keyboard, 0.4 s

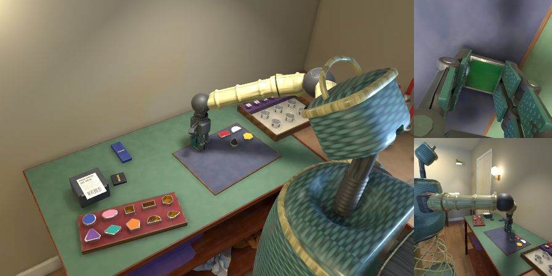R 16 1129 1288, 0 100 0, -67 0 74, 40. Camera 1156, 3 65 76, 100 -4 0

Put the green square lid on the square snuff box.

> a2 r17 s2 x8
